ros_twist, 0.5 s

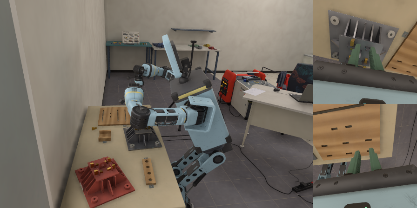R 440 -351 1012, 1 1 -100, 26 -97 -1, 22. L 434 83 1002, 1 0 -100, 26 -96 0, 24. Base. Camera 304 1380 1677, -1 -92 -40, -100 -1 5

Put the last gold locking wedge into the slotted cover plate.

right_twist: {linear: {x: 0.000, y: 0.000, z: 0.000}, angular: {x: 0.00, y: 0.00, z: 0.00}}
right_gripper: {position: 0.022}
left_twist: {linear: {x: 0.000, y: 0.000, z: 0.000}, angular: {x: 0.00, y: 0.00, z: 0.00}}
left_gripper: {position: 0.024}
cmd_vel: {linear: {x: 0.069, y: -0.146}, angular: {z: 0.003}}
